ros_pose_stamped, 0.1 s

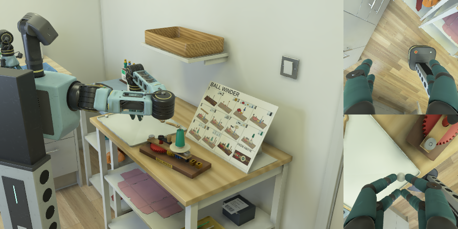R 359 -285 928, 2 0 -100, -98 -20 -2, 14, tips 19 -15 131, 19 16 131, -19 7 130, -19 -7 130. L 302 370 1046, 0 0 -100, 0 -100 0, 112, tips 19 66 131, 19 -66 131, -19 -66 131, -19 66 131. Base. Camera -1065 -976 1620, 86 31 -40, 34 -94 0
right_pose: {position: {x: 0.3586, y: -0.2848, z: 0.9277}, orientation: {x: -0.773, y: 0.634, z: -0.006, w: 0.007}}
right_gripper: {position: 0.0144}
right_thumb: {thumb_x: 0.0188, thumb_y: -0.0147, thumb_z: 0.1307}
right_index: {index_x: 0.0186, index_y: 0.0159, index_z: 0.1309}
right_middle: {middle_x: -0.0186, middle_y: 0.0067, middle_z: 0.1304}
right_ring: {ring_x: -0.0186, ring_y: -0.0068, ring_z: 0.1303}
left_pose: {position: {x: 0.3021, y: 0.3698, z: 1.0458}, orientation: {x: 1.000, y: 0.000, z: -0.001, w: 0.001}}
left_gripper: {position: 0.1117}
left_thumb: {thumb_x: 0.0186, thumb_y: 0.0661, thumb_z: 0.1310}
left_index: {index_x: 0.0186, index_y: -0.0661, index_z: 0.1311}
left_middle: {middle_x: -0.0186, middle_y: -0.0661, middle_z: 0.1311}
left_ring: {ring_x: -0.0186, ring_y: 0.0661, ring_z: 0.1310}
base: {forward: 0.0000, left: 0.0000, turn_left: 0.000}

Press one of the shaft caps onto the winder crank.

right_pose: {position: {x: 0.3128, y: -0.3582, z: 0.9447}, orientation: {x: -0.714, y: 0.700, z: -0.002, w: 0.000}}
right_gripper: {position: 0.0003}
right_thumb: {thumb_x: 0.0188, thumb_y: -0.0123, thumb_z: 0.1299}
right_index: {index_x: 0.0186, index_y: 0.0115, index_z: 0.1299}
right_middle: {middle_x: -0.0186, middle_y: 0.0038, middle_z: 0.1293}
right_ring: {ring_x: -0.0186, ring_y: -0.0046, ring_z: 0.1291}
left_pose: {position: {x: 0.3018, y: 0.3696, z: 1.0461}, orientation: {x: 1.000, y: 0.000, z: -0.001, w: 0.000}}
base: {forward: -0.0001, left: -0.0002, turn_left: 0.000}
